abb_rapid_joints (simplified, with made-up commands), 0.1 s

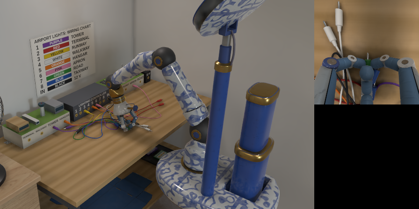R joints 1 32 3 98 -5 68 -57, 464 -7 0, -31 -6 -95, 46 86 -20, 15, tips 0 -11 133, 12 10 132, 17 -10 95. Torso joints 393. Base. Camera -513 1217 960, 49 -74 -46, -82 -57 4
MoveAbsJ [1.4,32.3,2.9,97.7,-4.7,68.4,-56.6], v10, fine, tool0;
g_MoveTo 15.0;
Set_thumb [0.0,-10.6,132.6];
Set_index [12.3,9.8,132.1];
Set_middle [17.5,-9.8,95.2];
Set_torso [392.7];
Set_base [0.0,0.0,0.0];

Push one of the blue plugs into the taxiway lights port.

MoveAbsJ [1.4,31.5,2.8,98.9,-4.3,68.0,-55.8], v50, fine, tool0;
g_MoveTo 0.0;
Set_thumb [0.0,-6.5,130.0];
Set_index [9.3,4.8,129.2];
Set_middle [17.6,-9.8,94.9];
Set_base [0.1,0.0,0.0];
